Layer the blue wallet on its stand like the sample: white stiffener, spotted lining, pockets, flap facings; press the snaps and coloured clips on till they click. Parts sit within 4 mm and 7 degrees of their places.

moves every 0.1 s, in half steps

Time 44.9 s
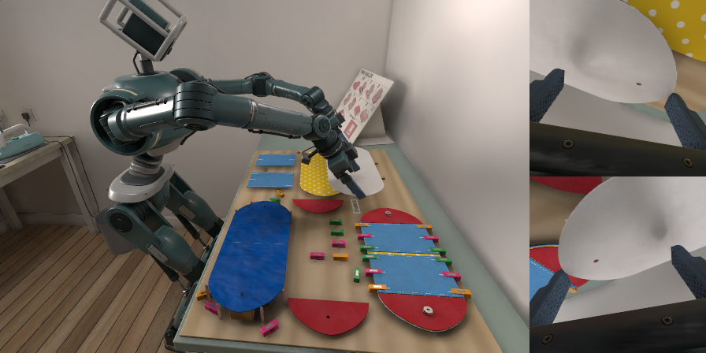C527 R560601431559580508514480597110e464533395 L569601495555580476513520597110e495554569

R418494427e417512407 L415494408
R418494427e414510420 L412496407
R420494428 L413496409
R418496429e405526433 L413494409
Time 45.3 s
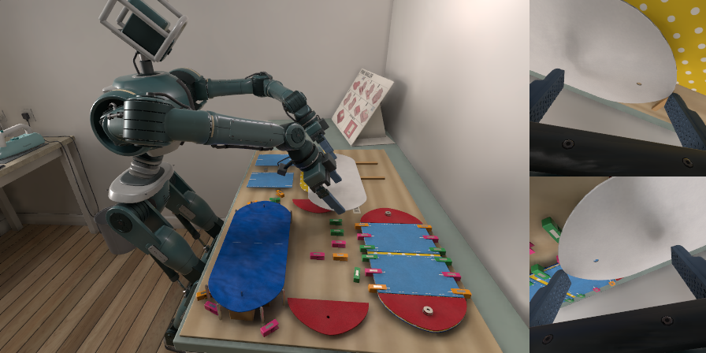C527 R543600413559580508514480597110e445535378 L552600477555580476512520597110e496553562

R417496425e399536438 L415494408
R418496424e398534450 L415496408
R418498424e397530461 L413498409
R419498426 L414498411
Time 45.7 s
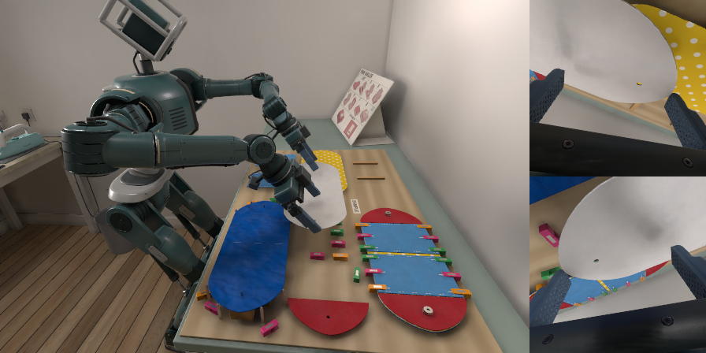C527 R527600397559580508514480597110e423542366 L536600462555580476513520597110e496552548

R418500427 L414498411
R421498429 L418498413
R437498444 L433500430
R456500464 L453500449
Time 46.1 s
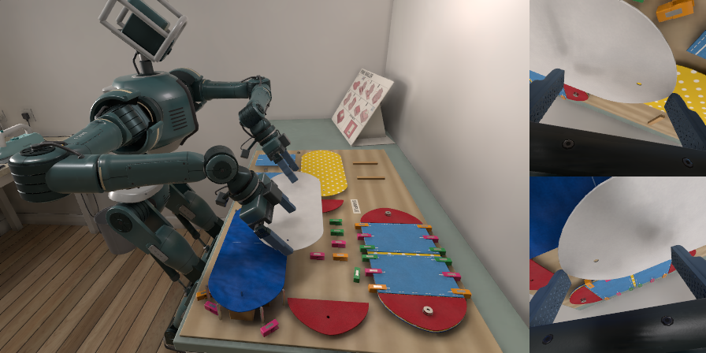C527 R509599379559580508513480597110e402550363 L517600443555580476513520597110e494552532

R477500485 L475500472
L489498486
hold
hold
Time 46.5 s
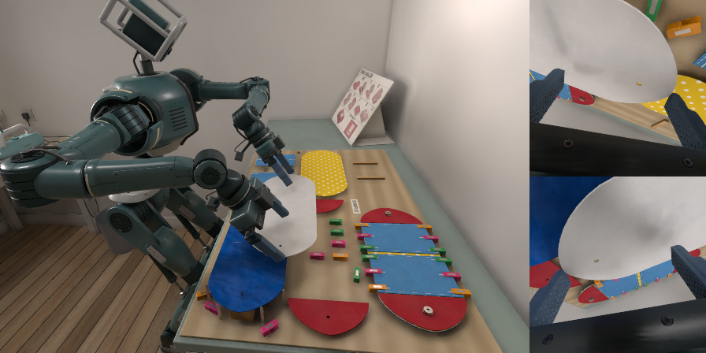C527 R506599376559580508513480597110e399552363 L515600441554580476513520597110e493552529

B498498500
B492492500
B483485500
B475478500
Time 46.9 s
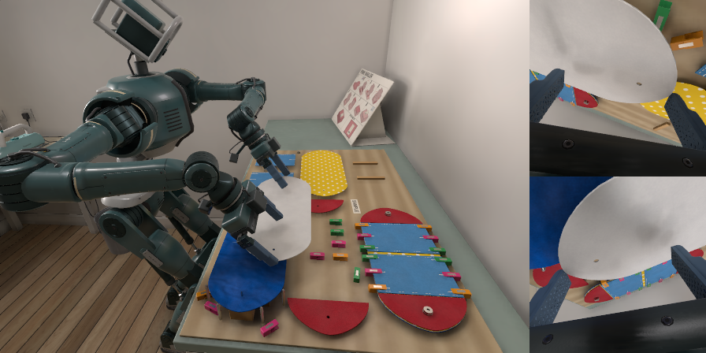C527 R501599372559580508513480597110e395552361 L509600437554580476513520597110e489552526

B469472500
B466469500
R501500506 B464468500
B466470499
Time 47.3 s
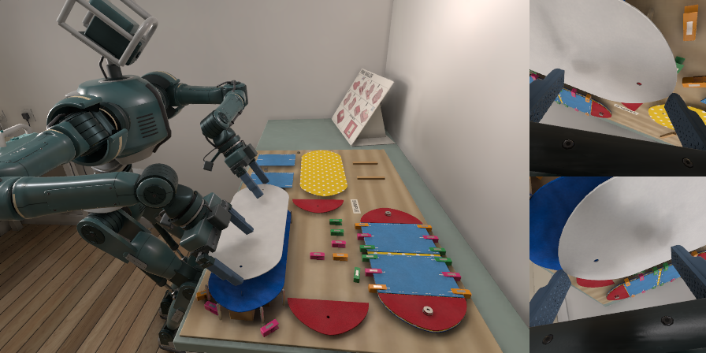C527 R484599361559580508513480597110e379552350 L492600425554580476513520597110e473552515

B470473500
B476478500
B483485500
B492493500
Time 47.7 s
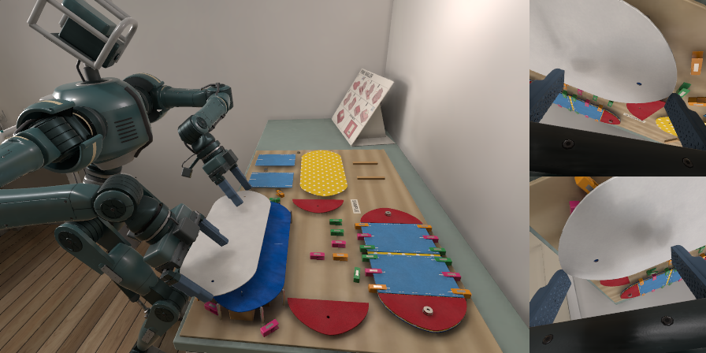C527 R474599354559580508513480597110e367552341 L482599418555580476513520597110e460552507

hold
hold
hold
hold
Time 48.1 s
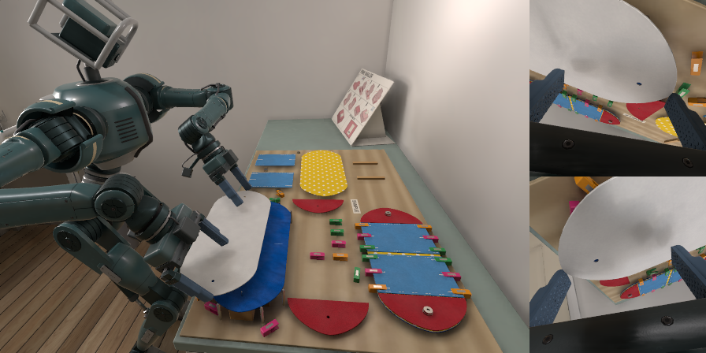C527 R474599354559580508513480597110e366552341 L482600418554580476513520597110e460552507

hold
R525504506 L522504491
R547508501 L545508487
R558512501 L556510486
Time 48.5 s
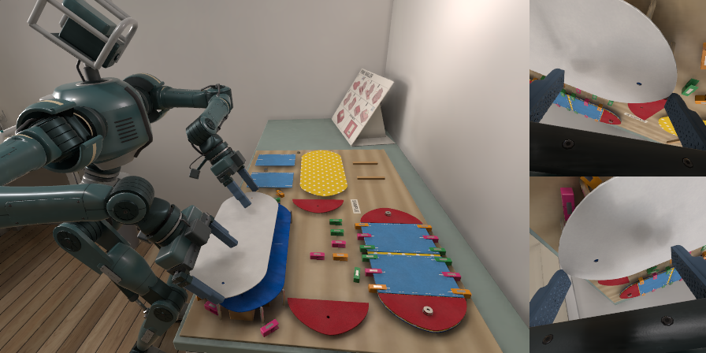C527 R480601353559580509513480597110e371550341 L489601417554581476513520597110e460553506

R555512500 L549510487
R537514502 L531512490
R516514506 L512514492
R504516507 L501514493
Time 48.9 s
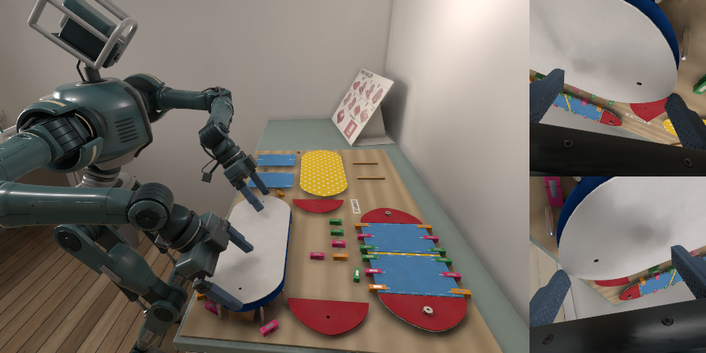C527 R486603352559580509513480597110e380547342 L495603417554581476513521597110e459555505

R501516506 L496516493
R501514506 L496514493
R502510508 L496512493
R502508508
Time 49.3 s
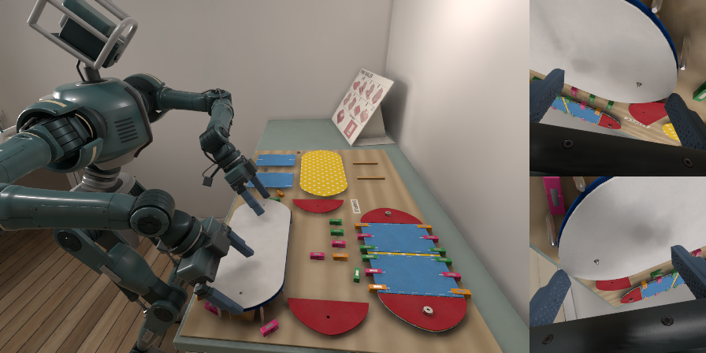C527 R486606352559580509513480597110e380548342 L495606417554580476513521597110e459557505

hold
hold
hold
R499500503 L497500499
R498500496 L498500505
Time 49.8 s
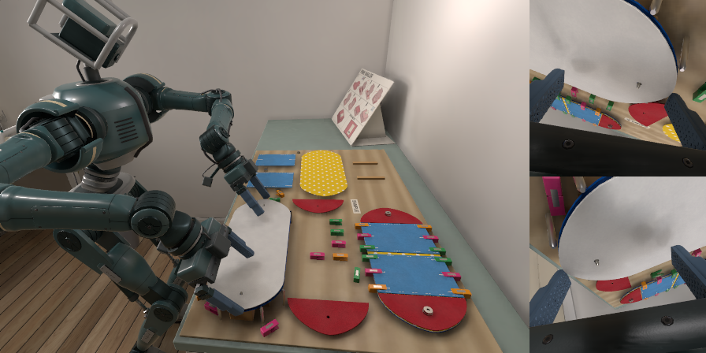C527 R486607352559580509513479597110e380548342 L495606417554580475513521597110e459557505

R498500487500500500500 L499500512
R498496481 L502498517
R498480481 L503480521
R498462483 L502460519
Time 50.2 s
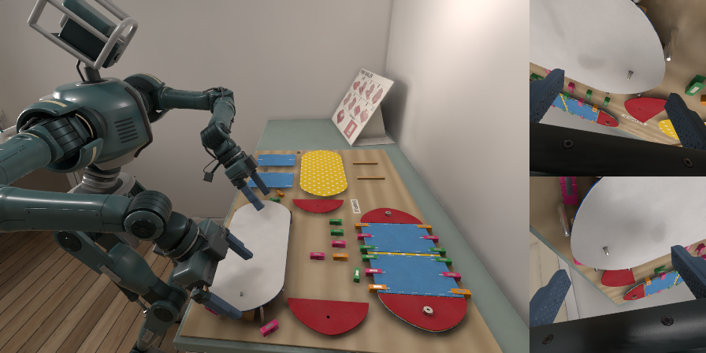C527 R486605349559580509513480597110e379548342 L495605420554580475513522597110e461556509

R497454486 L503454514
R499460489 L503462510
R499478494 L503478505
hold
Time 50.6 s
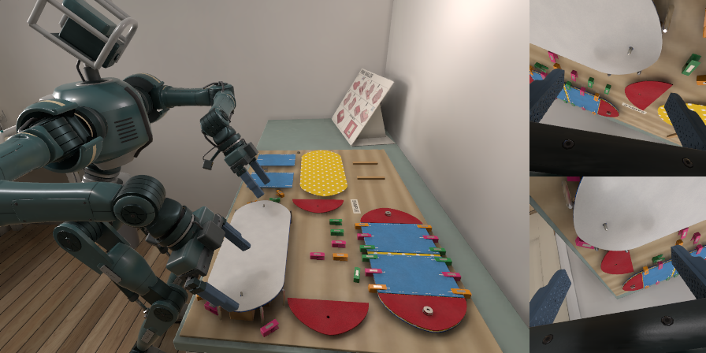C527 R486597347559580509513480597110e378547341 L495597422554580474514522597110e461552512

hold
hold
hold
R517500539 L516502537
R534502579e544478508 L532502575
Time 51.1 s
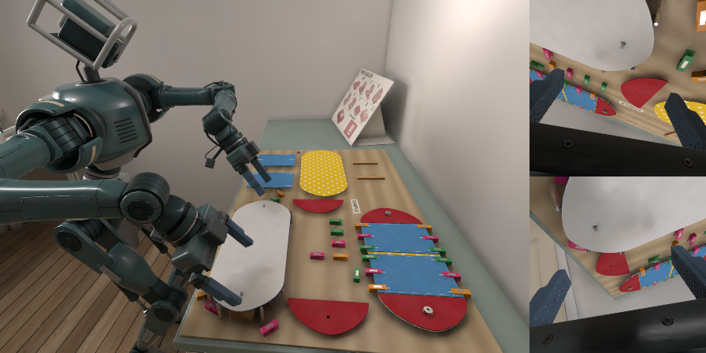C527 R488597352559580509513479597110e379547342 L498597427554580475513521597110e462552514

R546500609e560468513 L545502602
R551500618 L548502612
R551502622 L551502618
R552502624 L553502619e493494604
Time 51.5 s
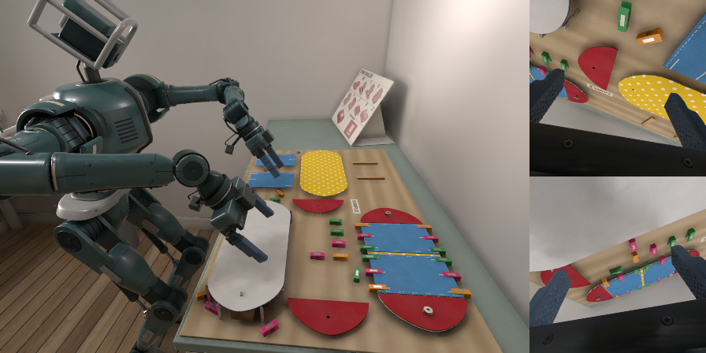C527 R497598374559581508513480597110e395540346 L507597449554580474514522597110e464553537

R552500626502498499500 L551502618
R553502623e592474553 L551500618
R552502621e593476564 L551504618
R552502624e591484572 L553502619
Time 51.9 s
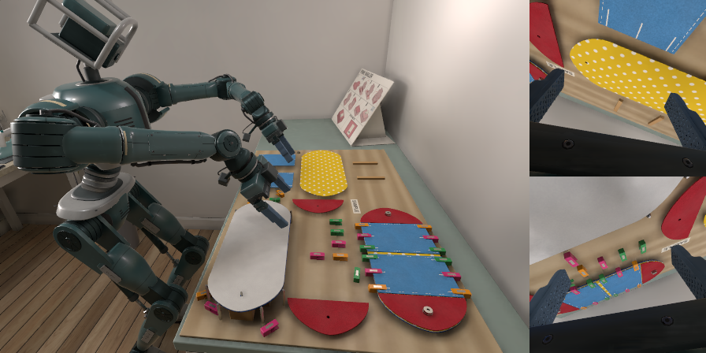C527 R510598405559580509513480597110e415535357 L520598478554580474514522597110e460552558

R552502624e588492580 L553502619
R552500621e582496587 L552502617
R552500621e573500591 L552502617
R551502622e569506600 L551502618
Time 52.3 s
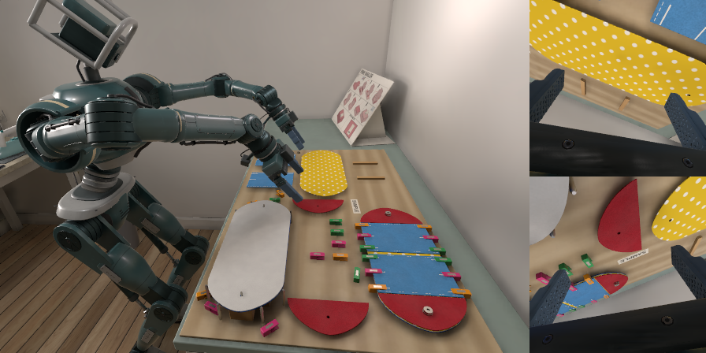C527 R522598432559581509513480597110e433534376 L532598503554580474514522597110e453553573

R552502624e561512606 L551502618
R551500618e550516607 L550502611
R538500591 L538500588
R525500561 L526500558
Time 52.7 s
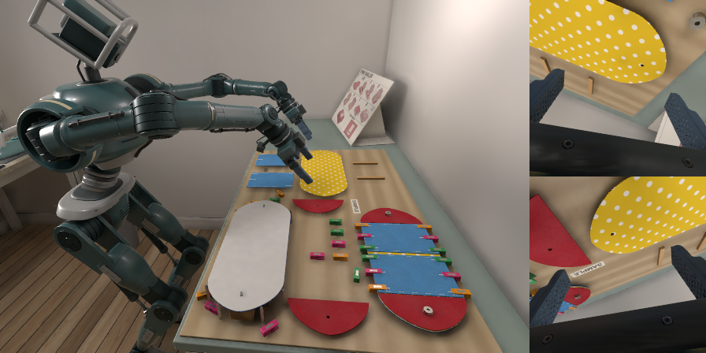C527 R531599454558581509513480597110e444537398 L541598525554580474514522597110e448554580

R515500531 L514500529
R508500512 L506500513
hold
R500498500
hold
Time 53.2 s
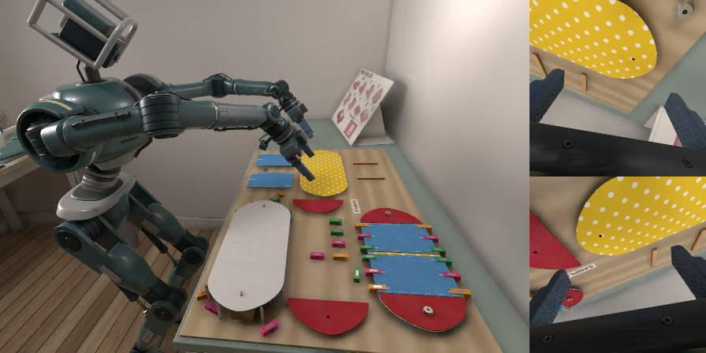C527 R532599457559580509513479597110e446538403 L543598528555580475514521597110e448555580

L500500500
R504504498 L502502499
R517520498 L518520496
R533540499 L533540490
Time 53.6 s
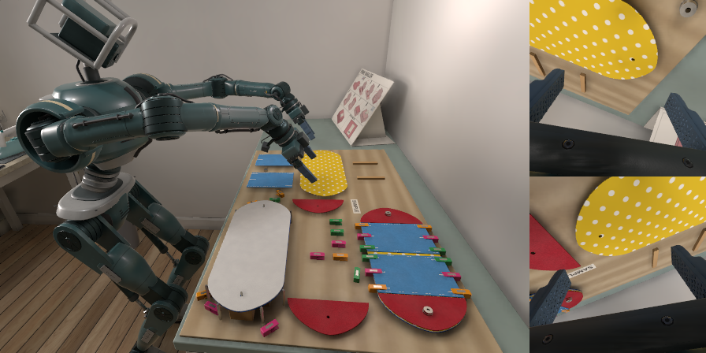C527 R535602457559580509513479597110e446540404 L545601527555580475513521597110e449555579

R542554500 L542554486
R542554500 L540554487
R530546501 L529546490
R517536503 L514536493
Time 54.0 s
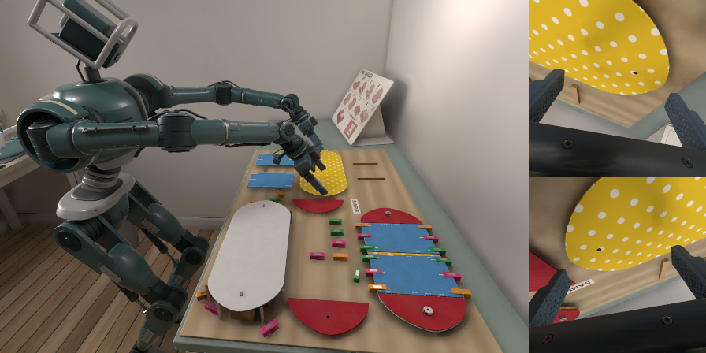C527 R543613457558581510513479597110e448551412 L553612525554580475514522597110e454561570

R508526503 L506524495
R504516503 L503516496
R501506502
R500502500
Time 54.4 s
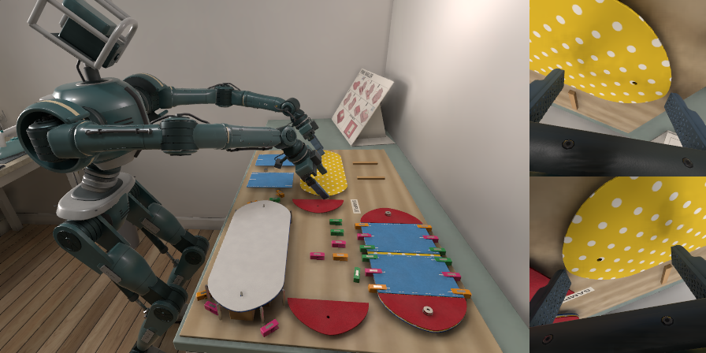C527 R543615458559580510513479597110e449554414 L553615524555580475513521597110e455562568

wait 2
L500500500
hold
R499500503 L500500496
R501500506 L500500491
R503498510 L499498489
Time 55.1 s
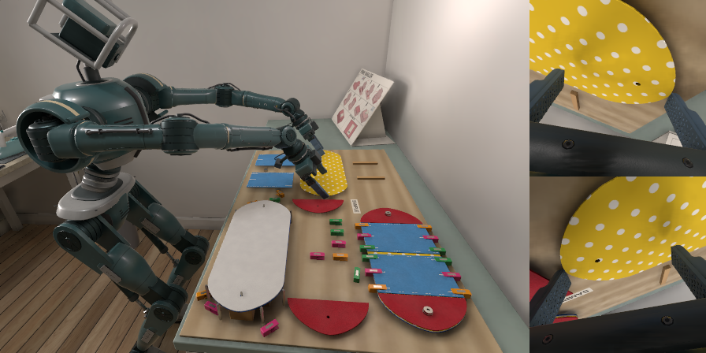C527 R543615458559580509513479597110e449554415 L553615523555580475513521597110e455562568

R503494510 L497494490
R500480509 L497480488
R495462504 L494464483
R483448488 L483448466
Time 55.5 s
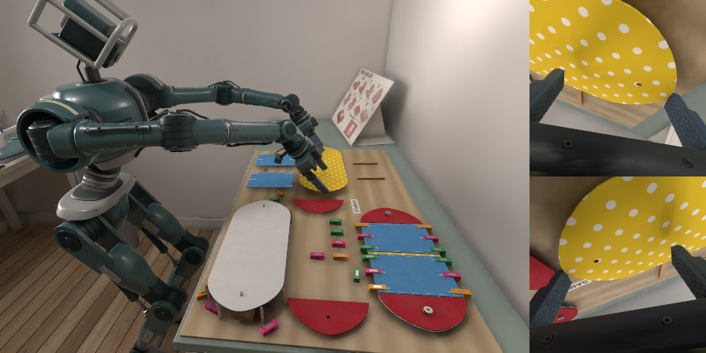C527 R543612458559581508513480597110e449552415 L553611522555580476513520597110e455560568

R471444468 L469444446
R454456442 L454456420
R444472425 L442474404
R437486417e459460393 L436486396
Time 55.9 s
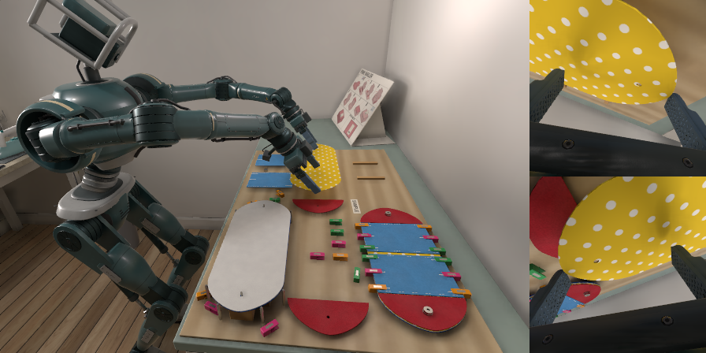C527 R533602442559580508514481597110e444541396 L542602506555580476513520597110e455556569

R436492413e453470398 L434492392
R435494412e446478402 L433496390
R435496412e438486405 L433496390
R435494412e432490411 L431496391
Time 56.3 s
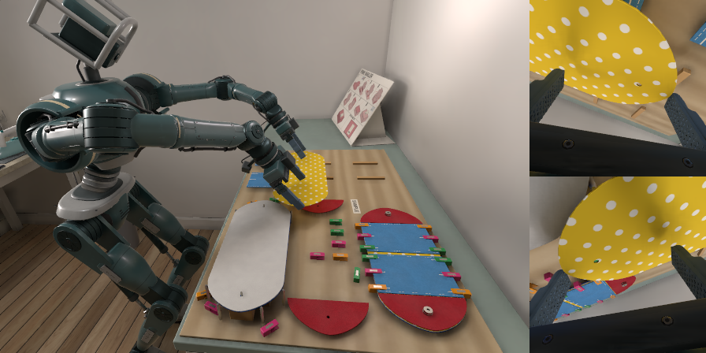C527 R519601421559580508514481597110e433535374 L528601485555580477512520597110e457554564

R435494412e426496416 L431496391
R435494412e419502421 L431496391
R435496412e416508428 L431496391e521492434
R435494412e409512433 L431494391
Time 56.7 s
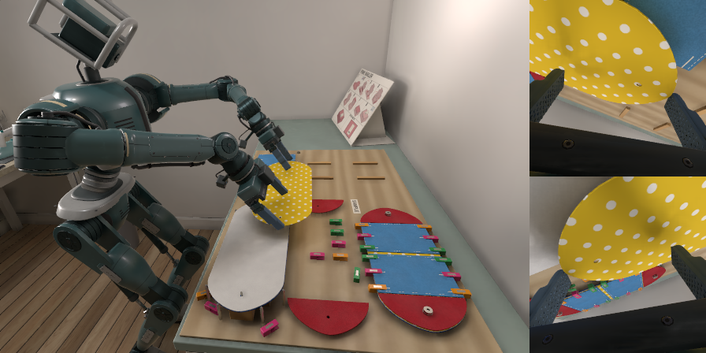C527 R505600400559580508514481597110e415535357 L514600464555580477512520597110e462553552

R435496412e407516441 L431494391
R436496411e404520449 L430498392
R436498411 L432498393
R435498412 L432498393
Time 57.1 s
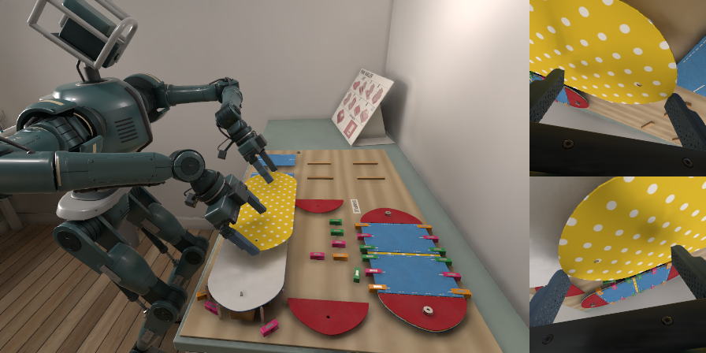C527 R491600379559580508513481597110e394540346 L500600443555580476513520597110e464552534

R435498412 L430498392
R436498411 L430498392
R438498414 L434498396
R452500434 L446500417
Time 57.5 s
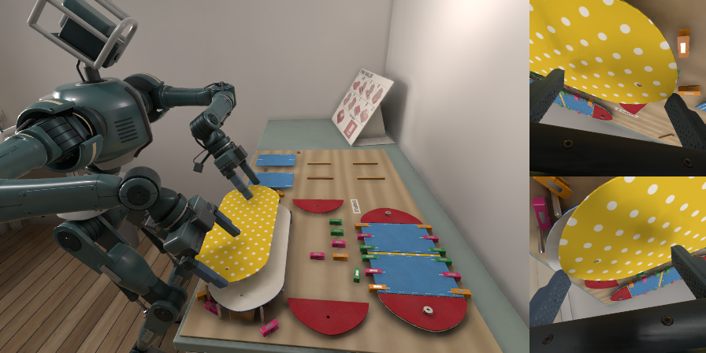C527 R478600359559580508513480597110e373549341 L487600423555580477513520597110e462553514

R469500459 L462500441
R483500484 L479500466
R492500497 L488498479
L493498486
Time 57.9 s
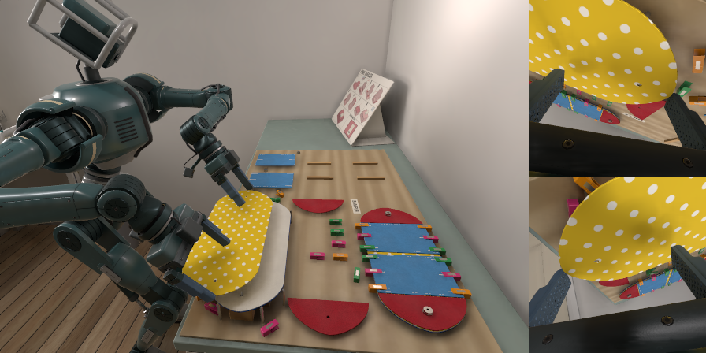C527 R475600354559580508513480597110e367551341 L483600418555580477512520597110e460553506

R501498506
hold
hold
R523502506 L517504489
R546508504 L540508487
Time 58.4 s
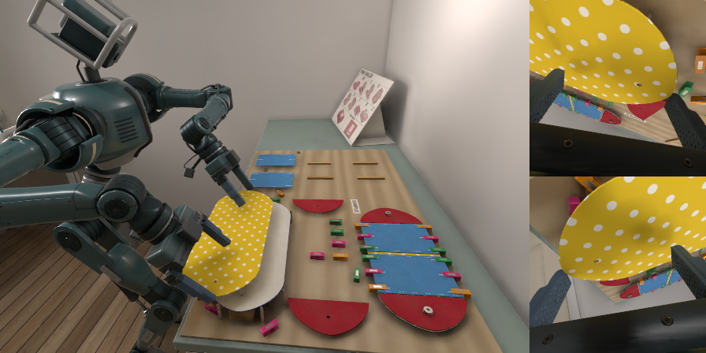C527 R476600353559580508513480597110e369551341 L485600418555580476513520597110e460553506

R557512503 L549510487
R551512504 L544512485
R531512505 L525512488497502499500
R514512506 L506514490
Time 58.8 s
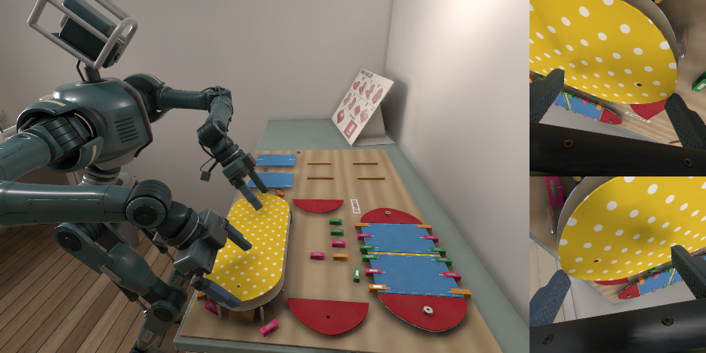C527 R485602353559581509513480597110e379547342 L494602417554581477512520597110e459555505

R504514507502500499500 L497514490
R502516508 L496516491
R503514510 L496514491
R503510510 L496510491
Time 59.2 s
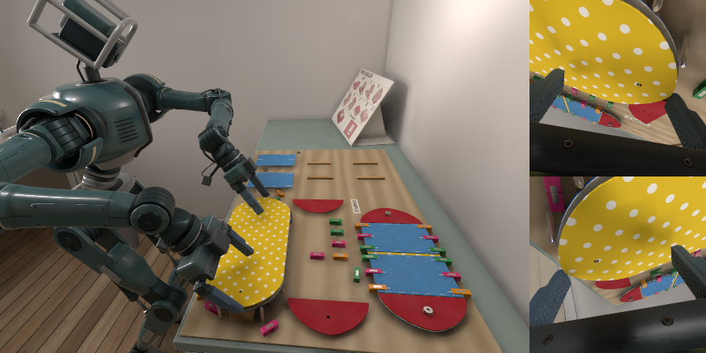C527 R486605352559581508514481597110e380548342 L495605416555580477512520597110e459557505

L496506491
hold
hold
hold
R500500504 L496500495
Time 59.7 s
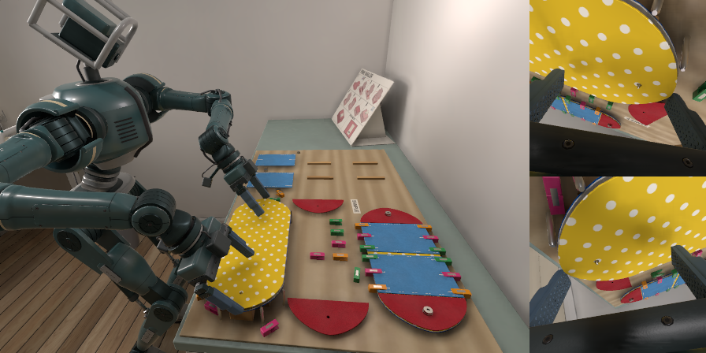C527 R486606352559581508514481597110e380548342 L495606416555580477512520597110e459557504

R500502500 L496500500
R499502494 L498502505
R499500489 L501502511
R497496486 L503496516
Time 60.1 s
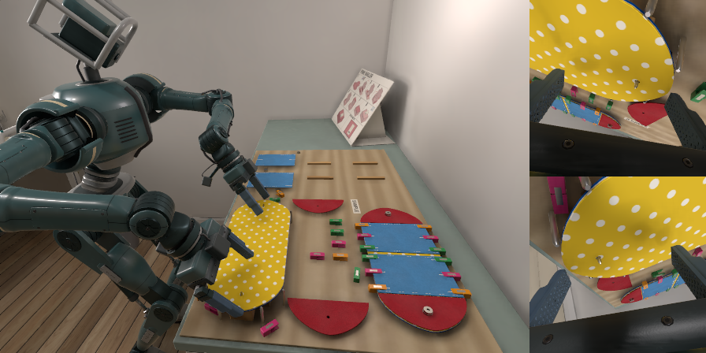C527 R486607351559580509513479597110e380548342 L494607418555580475513521597110e460557507

R497488484 L504488518e507486519
R498470483 L502472517
R499456485 L503458514
R499458489 L501458511
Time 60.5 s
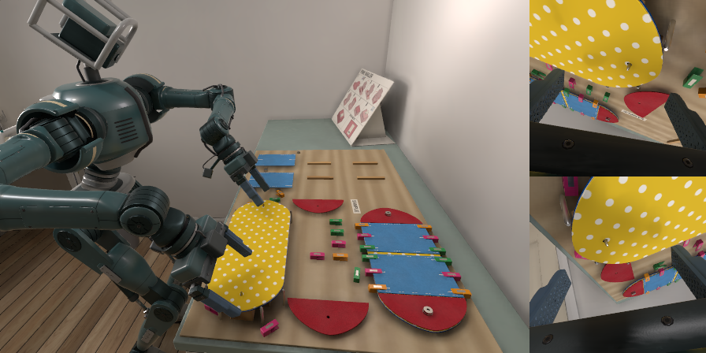C527 R486601348559580509513479597110e379548341 L495601421555580475513521597110e461553510

R498470492 L501470506
R498484496 L501484502
hold
hold
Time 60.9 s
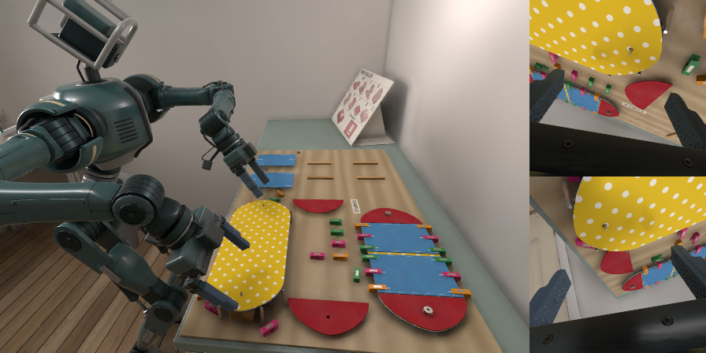C527 R485597347559580509513479597110e378548341 L495597422554580475513521597110e461551511

hold
hold
R506502539484476503500 L503502538504500507500
R510502584465452506500 L507502579507502514500
R514500616455436508500e552470510 L513502609509502518500
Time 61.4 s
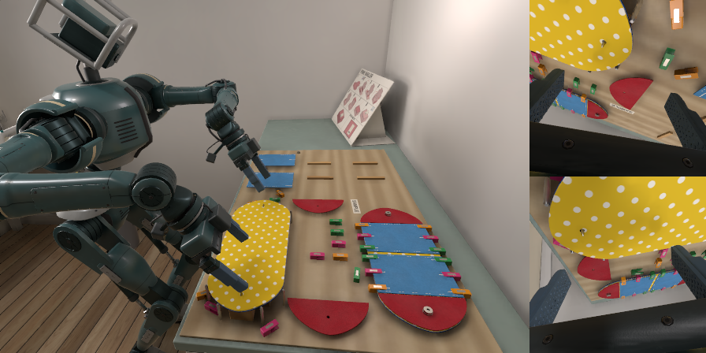C527 R487597359554583509490496599110e381546342 L496597433549584477513519597110e463551518

R515502626452426510500e569460518 L513504618510502520500
R514502629452420510500e579458526 L511504624511502522500
R513504632454420511500 L512504625511502522500
R513502632459418511500 L511502624511502522500
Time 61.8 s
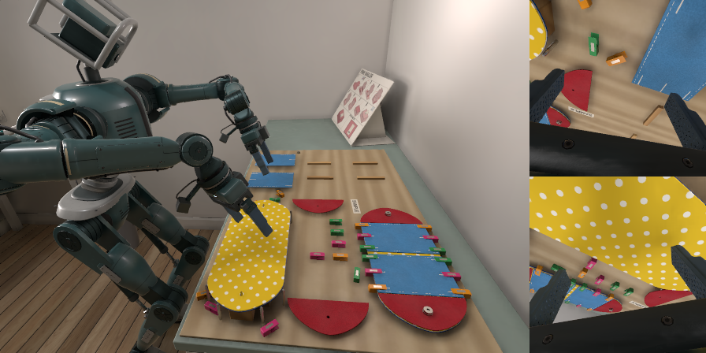C527 R490598387542590506435525572110e398538347 L499598460535592483512513598110e464551540

R513502632461416512500 L511504624513502522500
R514502629464416513500e597468566 L511504624511502523500
R515502631467414514500e596470578 L512504625511502522500
R513502632470412512500e591478587 L512504625511502522500
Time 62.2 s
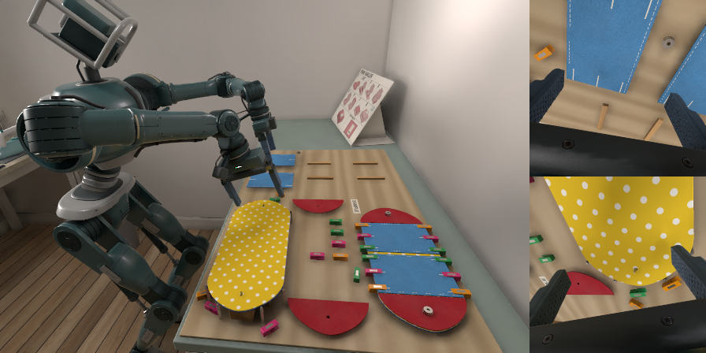C527 R493598416529596505405528510110e419531362 L502599487519598490512507599110e460551559

R513504632473412513500 L513504623511502522500
R515502631476412514500 L513502623511504522500
R515504631478410515500 L513504618510504520500
R513504632482408513500 L509502591508502516500
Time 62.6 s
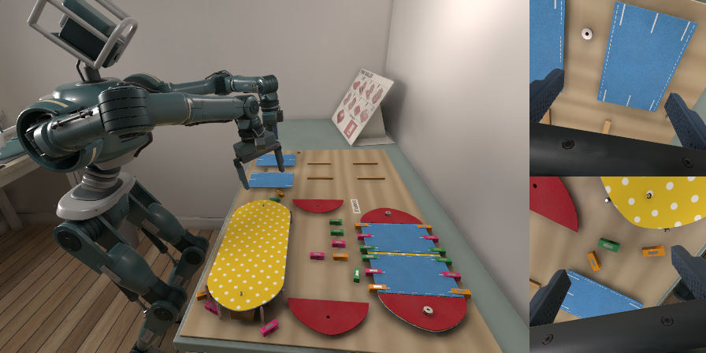C527 R496599444515599503419514444110e437530384 L505599513504600497514502599110e454551571

R512502630485408514500 L505502560505500511500
R514502629487408515500 L503500530504500505500
R514502624492412515500 L502500513
R510502598496432511500 L502500504
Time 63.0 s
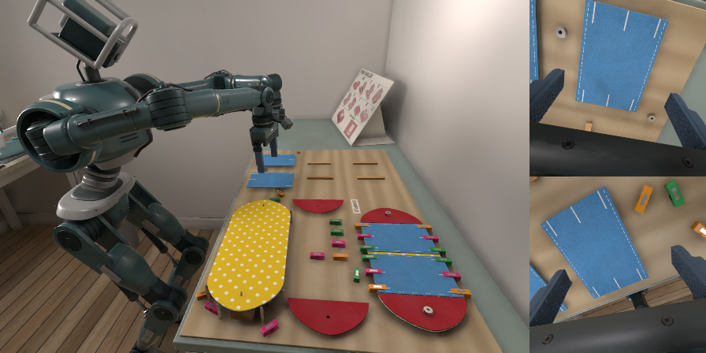C527 R498599471502600501470501405110e447537412 L506599519501600499514501599110e452551573

R507502564499454507500
R505500533499474503500
R503500516498488501500
R502500504500496500500
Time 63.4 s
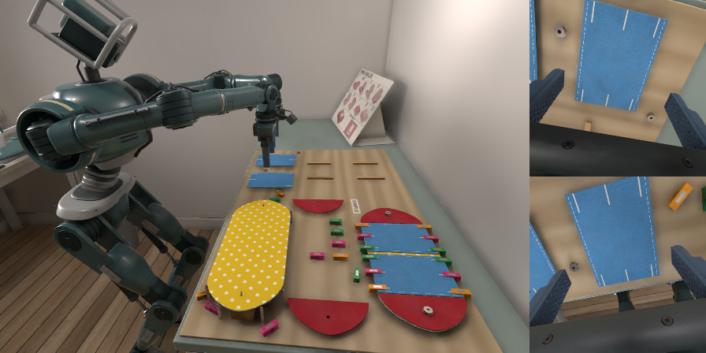C527 R499599478499600500487500401110e448540423 L506599519501600500514500599110e452551573

hold
hold
hold
R503532496504500498500 L500534500496500502500
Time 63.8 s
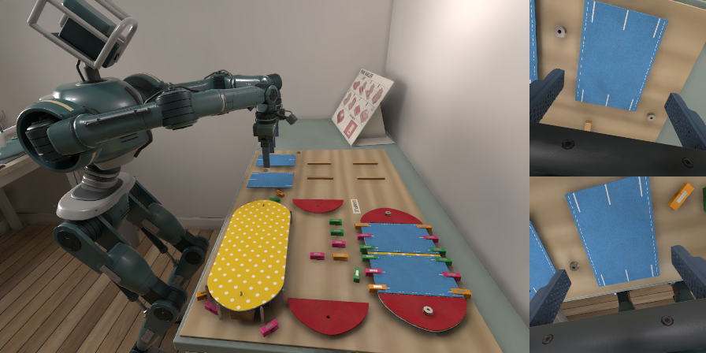C527 R499600478500600501487501401110e448540423 L506600519501600499514501599110e452551573

R503566492508500498500 L501566497492500502500
R503578492 L502578499493500504500
R502568495504500498500e503528492 L501568502
R498548501502500499500 L500548500497498499500
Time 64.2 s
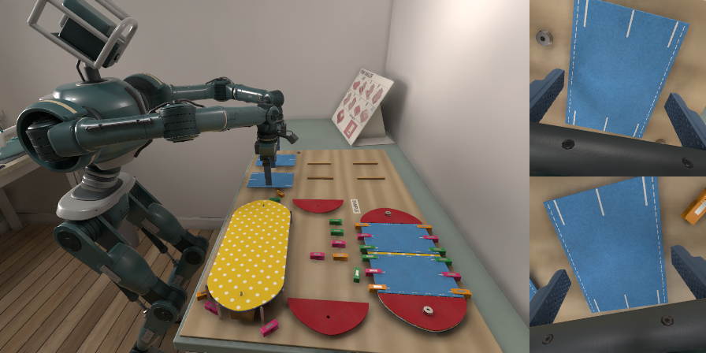C527 R499616477500600505487505401110e449547420 L506615519499600495514505599110e452557574

R498530501 L499530498
R501514502 L498514496500500500500
R500506504 L500506496
R501502506 L500502496502500499500
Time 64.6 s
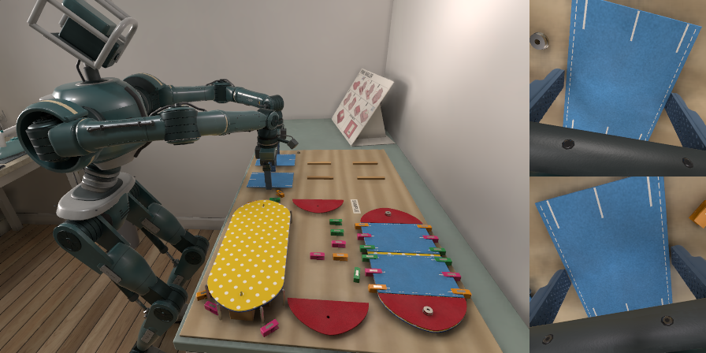C527 R499618477500600505487505401110e449549421 L506618518499600495514505599110e452559574

R501502506498500501500 L500502496
R502502504496500500500 L500502496504500500500
R501502502494500501500 L499502498506500499500
R500502500494500501500 L499502498506500499500
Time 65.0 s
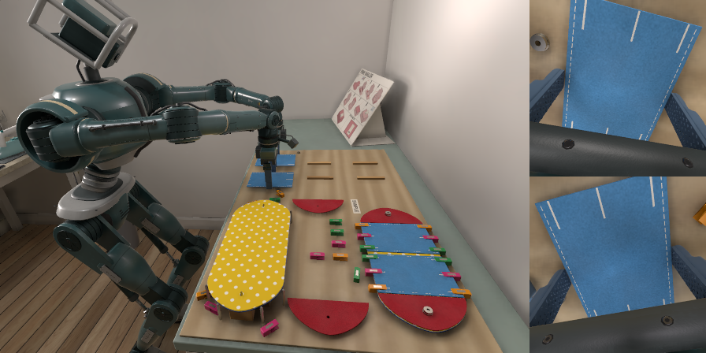C527 R500619478500600502487501401110e449550424 L506619518500600498514502599110e453559572

hold
L500500500502500499500
hold
hold
L501500502
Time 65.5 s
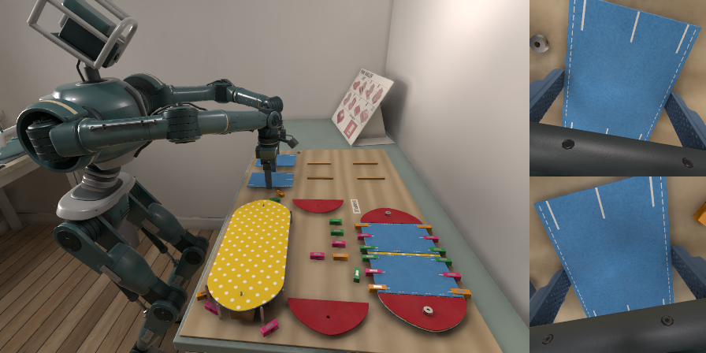C527 R499619478500600501487500401110e448550425 L506619517500600500514500599110e453559572

R500500500500500500490 L501500502500500500494
R500500500500500500490
L500500500500500500492
hold
R500500500500500500504 L500500500500500500504
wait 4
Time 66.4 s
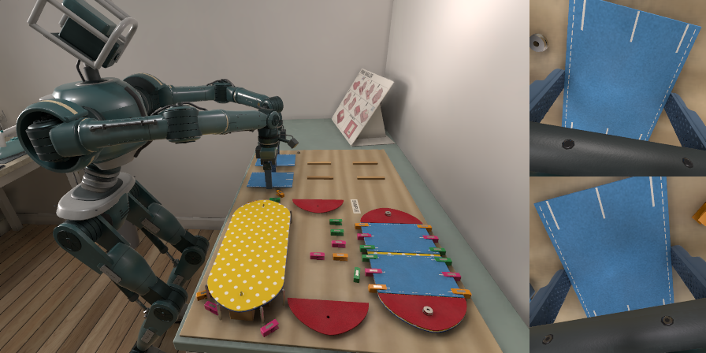C527 R500619478500600501487500401109e448550425 L506619518500600500514500599108e453559572

R500480500
R497460495
R487452473
R476456447 L499498498
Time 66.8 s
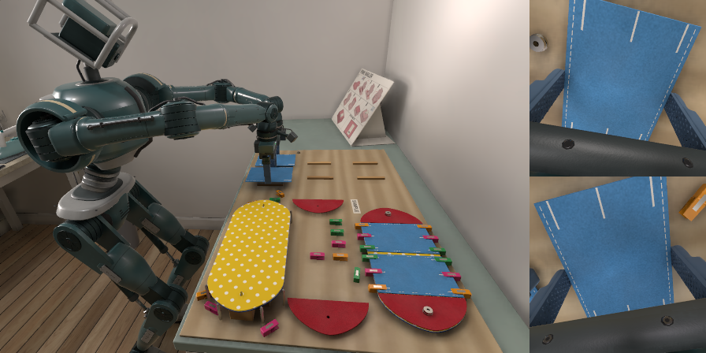C527 R499614477500600500487500401109e448545420 L506619518500600499514500599108e453559572

R463468420 L495484489e505486496
R454482400 L490470474
R448488389 L477466440
R448490389 L463472407
